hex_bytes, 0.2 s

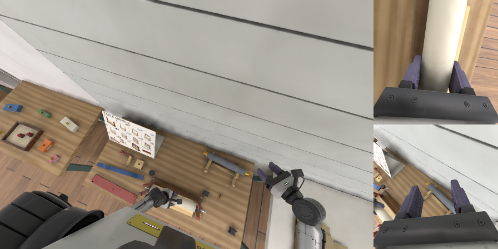R 343 610 28, -36 53 77, 91 0 42, 54. L -88 958 -130, 43 89 -16, -34 0 -94, 50. Base. Camera 1101, 0 93 36, 100 0 0

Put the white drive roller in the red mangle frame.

8008008008008008006E07A37FE85A800800800940800800800
